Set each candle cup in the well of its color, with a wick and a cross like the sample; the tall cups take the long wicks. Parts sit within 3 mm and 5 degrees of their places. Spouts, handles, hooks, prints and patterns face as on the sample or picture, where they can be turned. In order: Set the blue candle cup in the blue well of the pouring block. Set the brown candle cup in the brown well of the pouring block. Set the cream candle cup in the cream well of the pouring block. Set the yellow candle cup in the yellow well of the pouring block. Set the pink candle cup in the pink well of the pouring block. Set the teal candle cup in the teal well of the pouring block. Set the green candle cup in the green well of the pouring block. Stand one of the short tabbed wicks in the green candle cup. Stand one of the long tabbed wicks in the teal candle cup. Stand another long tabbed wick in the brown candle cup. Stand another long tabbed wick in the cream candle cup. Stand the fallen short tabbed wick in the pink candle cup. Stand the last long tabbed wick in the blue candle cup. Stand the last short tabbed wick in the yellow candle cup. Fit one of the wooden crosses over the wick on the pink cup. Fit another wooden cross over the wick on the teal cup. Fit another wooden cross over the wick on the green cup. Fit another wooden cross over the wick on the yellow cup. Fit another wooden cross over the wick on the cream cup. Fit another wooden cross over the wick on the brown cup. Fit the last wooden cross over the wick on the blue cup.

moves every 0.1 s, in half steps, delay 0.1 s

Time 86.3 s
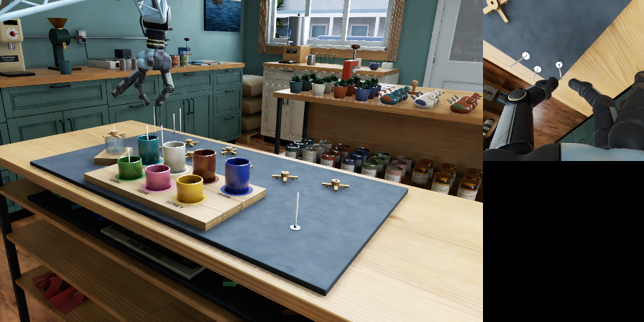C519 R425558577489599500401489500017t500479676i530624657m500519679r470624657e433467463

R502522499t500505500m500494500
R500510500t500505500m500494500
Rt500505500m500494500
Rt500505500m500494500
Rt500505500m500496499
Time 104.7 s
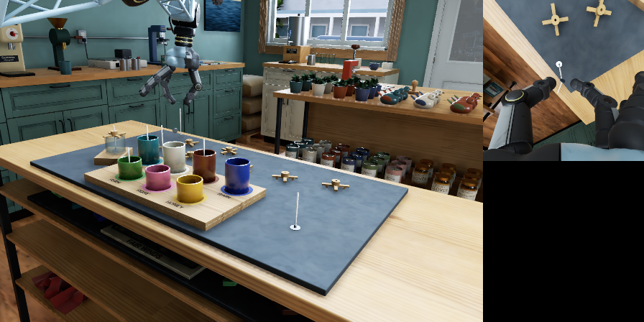C519 R450554570490599497404489474026t500474676i530625657m500523678r470624657e441469459

hold
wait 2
R502510499t500504500m500496500
R502520499t500505500m500494500
R500534500t500505500
R500538500t500505500m500494500
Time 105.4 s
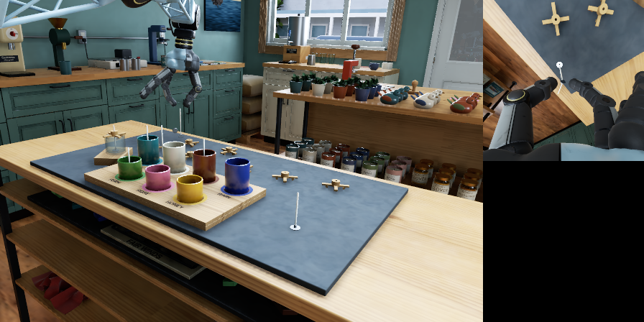C519 R450557570490599497404490474019t500477676i530625657m500519678r470624657e442470459

R500534500t500505500m500494500
R500522500t500505500m500494500
Rt500505500m500494500
Rt500505500m500494500
Rt500505500m500494500
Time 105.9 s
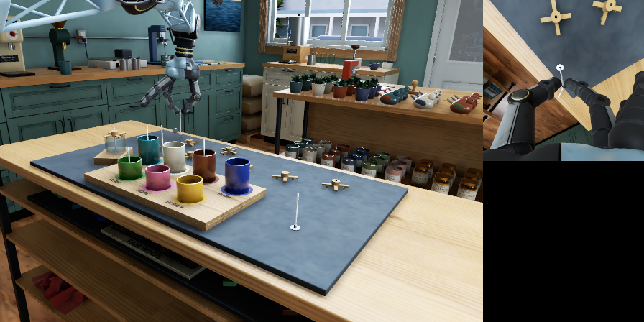C519 R450563570490599497404490474004t500484676i530625657m500511679r470624657e442473460

Rt500505500
R500500500t500502499i500499501m500496498
Ri500496504m500494497r500495505
Ri500494505r500493506
Rt500502499i500493506r500493506
R500498500i500492506m500496498r500495504
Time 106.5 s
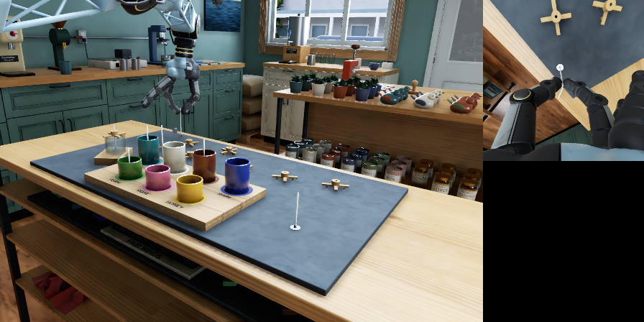C519 R450563571490599497404490474000t500485676i530620661m500508678r470619662e442473460

R500488500i500492506r500495503
R500476496
R502458476r500496503
R505450451500498500500
R511452425500496500500
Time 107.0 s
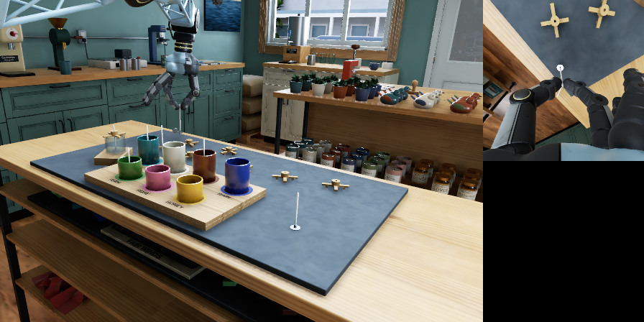C519 R450557568490599497404490474000t500485676i530612667m500508678r470613666e444470458

R511464406
R512472395499496503500
R511474390499496503500
R513474389499496503500
R513476389498496501500
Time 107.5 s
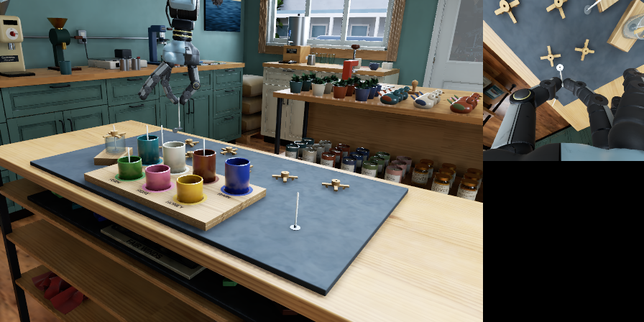C519 R452549544491600498405490470000t500485676i530612667m500508678r470612667e457448437

R511474390
R511474390497496502500
R511474390
R512474392499496503500
R511474390498496501500
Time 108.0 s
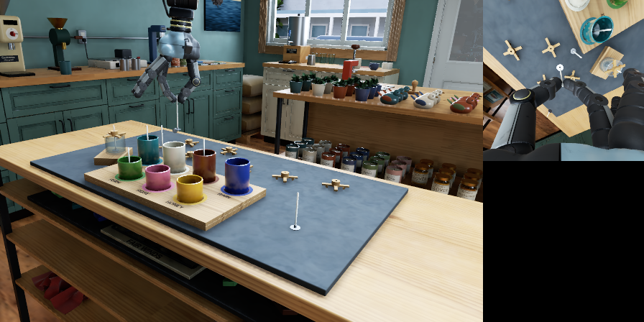C519 R455542516490600497406490468000t500485676i530612667m500508678r470612667e463431413

R511474390498496501500
R512476392497496502500
R512476392499496503500
R512480395498496501500
R511484402498496501500
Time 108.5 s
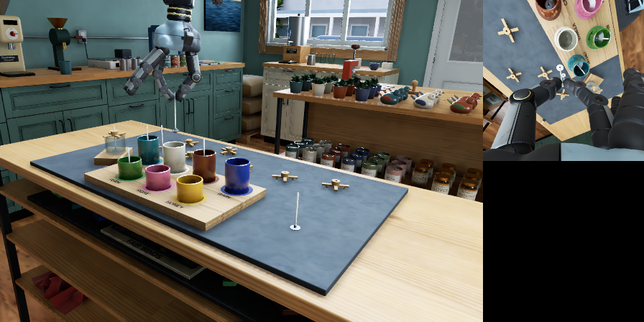C519 R458536488490600497407490464000t500485676i530612667m500508678r470612667e463417389

R508500420
R506516441
R504524466498498501500
R501522486498498501500
R501512497e512512500
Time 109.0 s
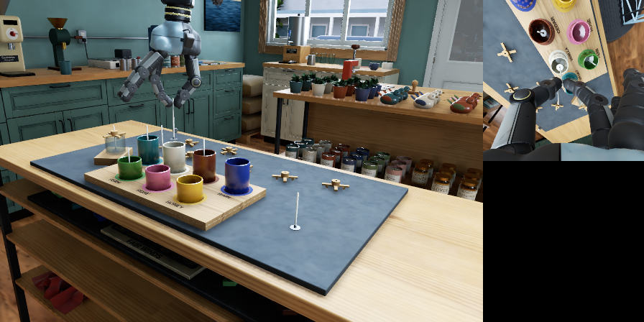C519 R459538472490599497408490462000t500485676i530612667m500508678r470612667e461411375

hold
hold
R500500500
hold
hold
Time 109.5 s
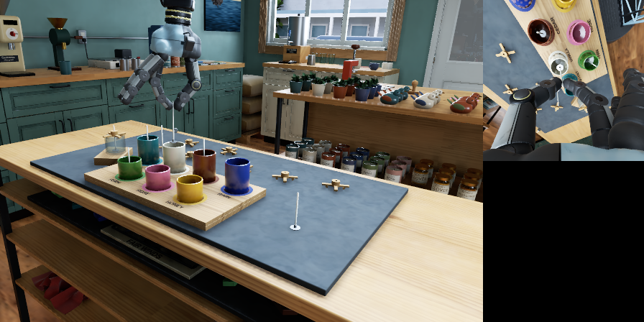C519 R459539472490599496408489462000t500485676i530612667m500508678r470612667e463413375

hold
R501510502
R501522502
R501540502
R499552503
R498558501
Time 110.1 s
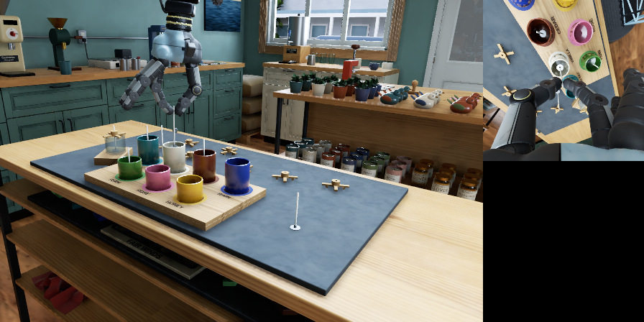C519 R459544472490599496408489462000t500485676i530612667m500508678r470612667e464415377

R500554500
R499544498
R497532499
R500522500
R500516500
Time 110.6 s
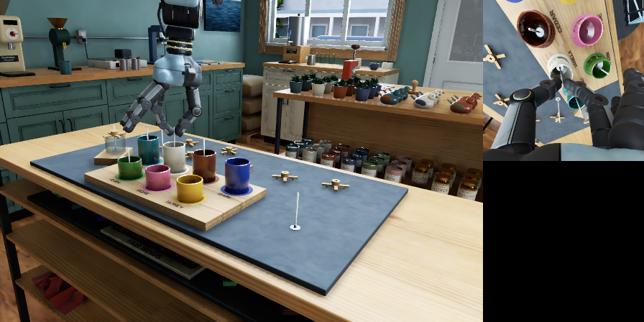C519 R459556473490599496408489462000t500485676i530612667m500508678r470612667e468420381

hold
Rt500503499i500499501m500497499
hold
hold
Rm500497499
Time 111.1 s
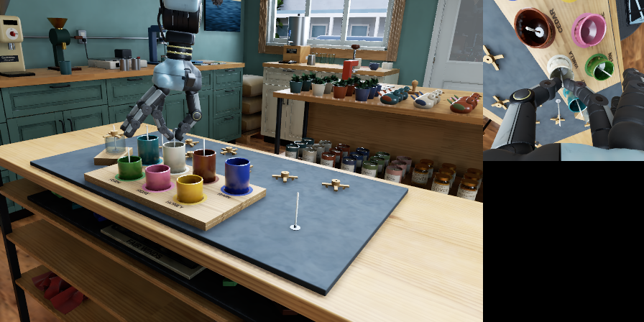C519 R459558473490599496408489462000t500486676i530611668m500509678r470612667e469421382

R500502500t500501500m500499500
Rt500499500i500501500m500500499
Rm500501500
Rt500498500
R500498500t500498500m500501500
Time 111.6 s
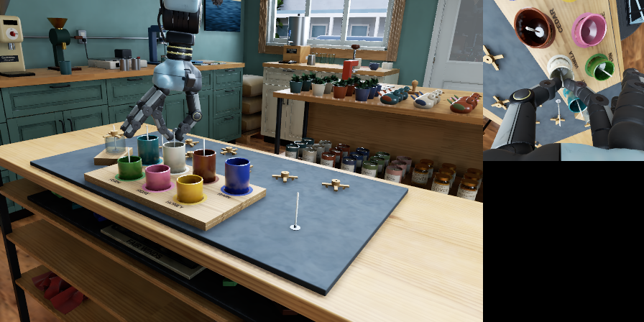C519 R459559473490599496408489462002t500485676i530612668m500510679r470612667e469421382

R500488500t500496500m500503500
R500474500t500494500i500504497m500508500r500504497
R500458500t500491500i500507495m500511500r500508494
R502450499t500492500i500507494m500510500r500510492
R502456499t500495500i500506495r500508493
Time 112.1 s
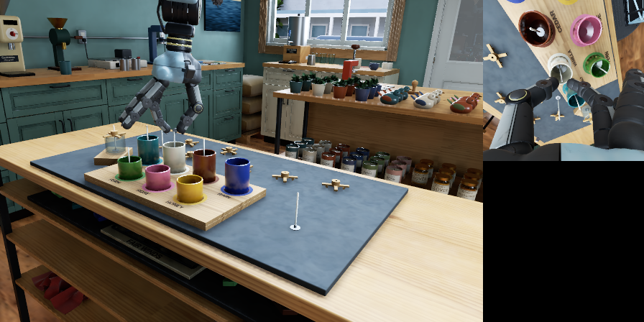C519 R459552473490599496408490462018t500478676i530616664m500518679r470617664e467419380

R500472500t500499500i500505496r500506495
R500488500i500504496
R500496500i500505496
Ri500505495
Ri500505496
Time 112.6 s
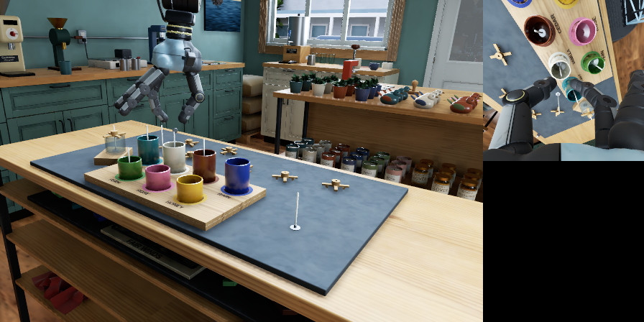C519 R459547473490599496408489462025t500475676i530621660m500523679r470625657e465416378

hold
Rt500491503i500504496m500510502
Rt500471507i500503497m500531506
Rt500446504m500551503
Rt500441497i500504497m500552498
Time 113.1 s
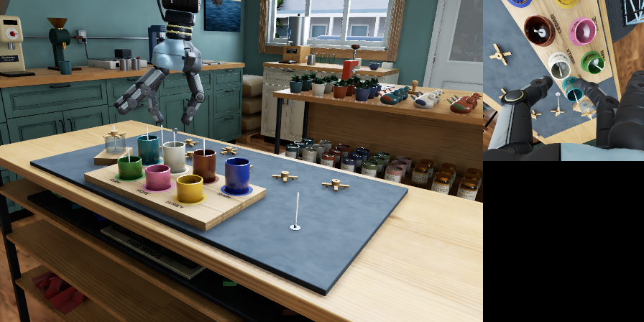C519 R459547473490599496408489462058t500460681i530622659m500542683r470624657e465416378

Rt500459494m500540494
Rt500478494i500502498
Rt500488496m500509497
Rt500493497
R500498500t500499498m500499499
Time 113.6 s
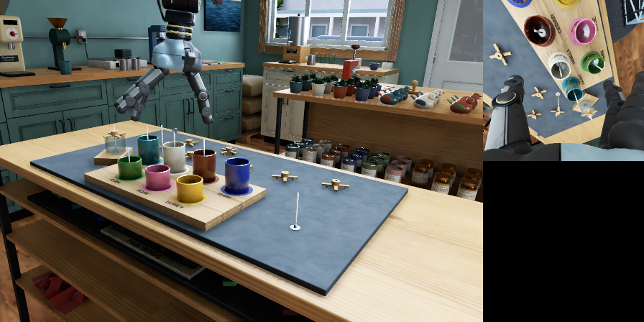C519 R459547473490599496408489462152t500408677i530625657m500590679r470624657e465416378

R499490503t500505499m500495499
R498482513501502502500t500508500m500492500
R494482538503504501500t500510500m500491500
R490492568503506501500t500510500m500490500
R487508590504508502500t500509500m500490500
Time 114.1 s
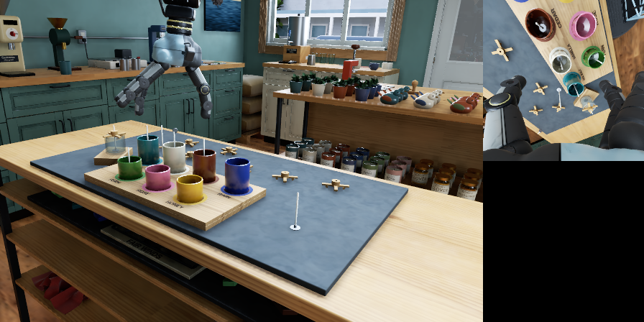C519 R458544477490599498407489464140t500417676i530625657m500580678r470624657e465416379

R485520603505508502500t500507500m500489500
R486526605505508502500t500506500m500489500
R483526608507508501500t500506499m500489500
R485528607507510501500t500507499m500489500
R484528606507508501500t500508499m500489500
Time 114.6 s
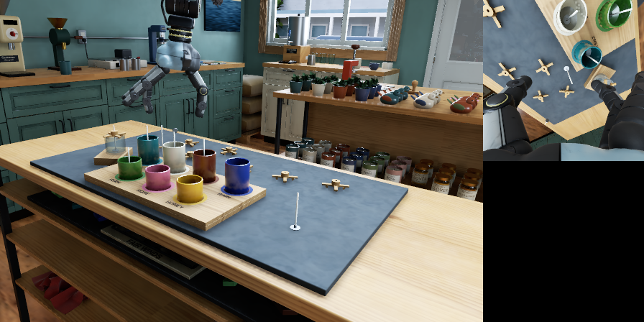C519 R455550504487599502405488470112t500428676i530625657m500563678r470624657e467426398

R484528606507508501500t500508500m500489500
R485526607507508501500t500508500m500488500
R485526607507510501500t500509500m500488495
R486526605507510501500t500509500m500488490
R485528607507508501500t500510500m500489486
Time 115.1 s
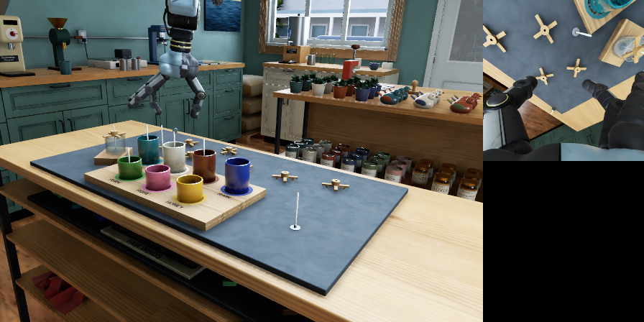C519 R451556531486599507403488477083t500439676i530625657m500545676r470624657e465439419

R485526607509508500500t500510500m500490487
R483528608509508500500t500509499m500491491
R484526606509508500500t500510494m500490496
R485526607507510501500t500511489m500491499
R485526607507510501500t500511485m500490500
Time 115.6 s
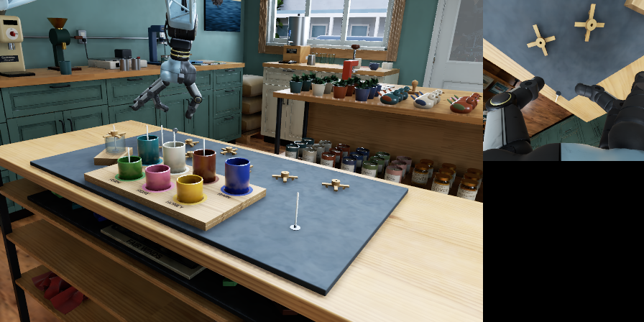C519 R447563558486598513402488484052t500453673i530625657m500529660r470624657e459455439

R483526608509508500500t500510487m500495500
R484526606509508500500t500509492m500494500
R485526603509508500500t500508496
R488526596508508498500t500506499
R490526579506508499500t500506501
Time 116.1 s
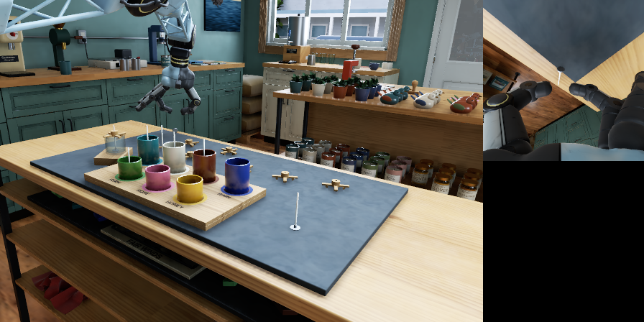C519 R443570585485597519401487490027t500469657i530625657m500519660r470624657e445474458

R492526559506506499500t500506501
R496524534t500505501m500499500
R498520517503502498500t500505500
Rt500505500
Rt500501499m500498499
